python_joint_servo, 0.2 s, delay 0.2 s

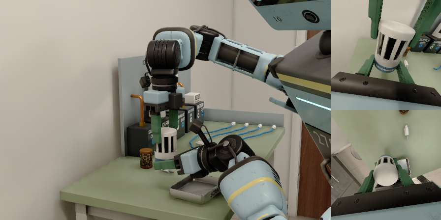R joints 147 40 -106 109 108 -85 112, 483 -181 149, 0 0 -100, -73 -68 0, 56. L joints 76 5 -72 111 -2 -57 -133, 481 -179 78, 66 -70 -28, -73 -69 0, 57. Torso joints 333. Base. Camera 624 784 412, -14 -97 -20, -99 15 -1
right.servo_j([2.573, 0.707, -1.850, 1.897, 1.893, -1.484, 1.949])
right.gripper.move(0.056)
left.servo_j([1.327, 0.094, -1.252, 1.940, -0.037, -0.999, -2.324])
left.gripper.move(0.057)
torso.move(0.333)
base.move(0.000, 0.000, 0.000)

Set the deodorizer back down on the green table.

right.servo_j([2.573, 0.707, -1.850, 1.898, 1.894, -1.488, 1.938])
right.gripper.move(0.046)
left.servo_j([1.323, 0.089, -1.251, 1.941, -0.041, -1.007, -2.323])
left.gripper.move(0.076)
